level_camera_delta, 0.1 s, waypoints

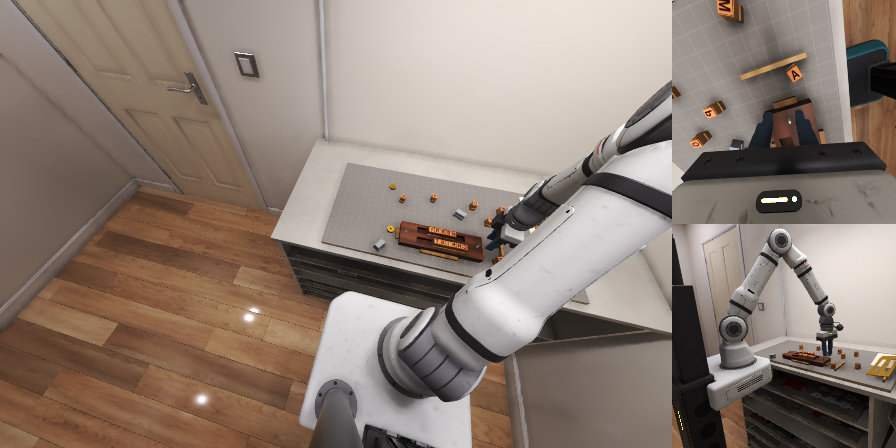R 503 642 339, 0 100 0, -46 0 -89, 32. Base. Camera 1574, 0 84 54, 100 0 0

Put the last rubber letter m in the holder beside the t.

R538501496500506500500
